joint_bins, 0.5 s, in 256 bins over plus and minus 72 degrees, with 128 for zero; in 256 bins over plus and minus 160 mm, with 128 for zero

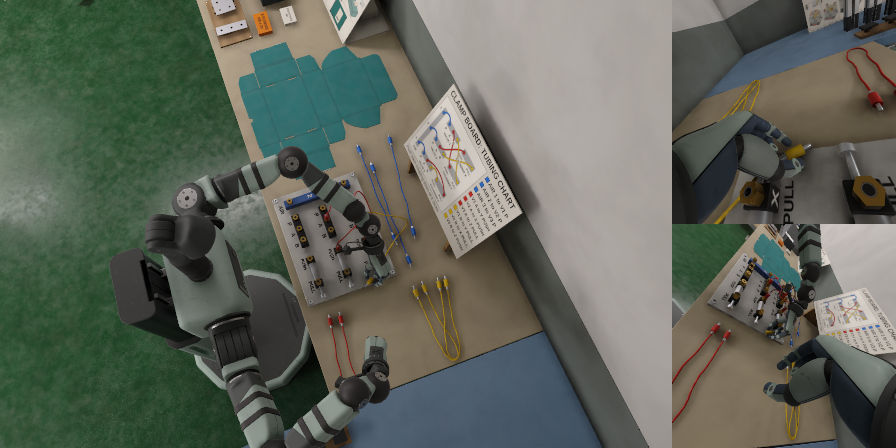R joints 170 73 28 110 63 -41 -110, 401 -326 1003, 0 0 -100, 44 90 0, 13, tips 13 21 105, 13 58 106, 5 37 62, -8 34 55. L joints 99 7 58 74 16 -29 -57, 492 -105 827, -39 -19 -90, -46 89 1, 12, tips 13 -21 105, 13 -57 106, 5 -36 62, -8 -34 55. Torso joints 658. Base. Camera 317 -449 2408, 8 33 -94, 94 -33 -4

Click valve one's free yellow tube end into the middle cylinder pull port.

128 128 128 128 128 128 128 42 128 128 128 128 128 128 128 128 128 128 128 128 127 128 128 127 128 127 128 17 128 123 128 128 133 128 128 128 128 128 128 128 128 128 128 128
